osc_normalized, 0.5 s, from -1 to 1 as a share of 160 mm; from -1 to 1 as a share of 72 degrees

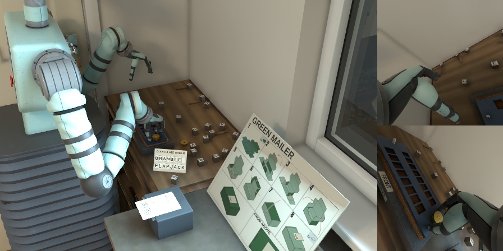R 340 -112 66, 0 -1 -100, 95 32 0, 21, tips 13 16 105, 13 62 105, 6 37 62. L 385 176 172, 2 -8 -100, -93 -38 2, 81, tips 12 10 103, 20 -89 104, 5 -89 105. Base. Camera -42 -1314 933, 33 77 -55, 92 -39 0

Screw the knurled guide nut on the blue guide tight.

[0.002, 0.004, -0.001, -0.001, 0.003, 0.357, 0.48, 0.000, 0.000, 0.000, 0.000, 0.000, 0.000, 0.000, 0.000, 0.000, 0.001, -0.005, 0.000, 0.000, 0.000, 0.000, -1.00, 0.000, 0.000, 0.000, 0.000, 0.000, 0.000, 0.000, 0.000, 0.000, 0.000, 0.000, 0.000]
